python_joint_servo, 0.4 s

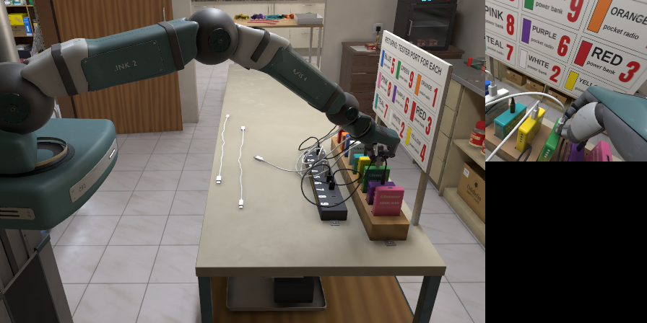R joints -28 72 55 5 31, 753 399 156, 7 39 -92, 99 6 11, 0, tips 15 36 124, 16 58 126, 7 44 66. Torso joints 800. Base. Camera 473 -588 639, -8 89 -45, 100 8 -1
arm.servo_j([-0.484, 1.256, 0.961, 0.088, 0.537])
arm.gripper.move(0.000)
arm.move_thumb(0.015, 0.036, 0.124)
arm.move_index(0.016, 0.058, 0.126)
arm.move_middle(0.007, 0.044, 0.066)
torso.move(0.800)
base.move(0.000, 0.000, 0.000)

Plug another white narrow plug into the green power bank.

arm.servo_j([-0.483, 1.274, 0.932, 0.118, 0.588])
arm.move_thumb(0.017, 0.056, 0.117)
arm.move_index(0.019, 0.038, 0.118)
arm.move_middle(0.007, 0.044, 0.063)
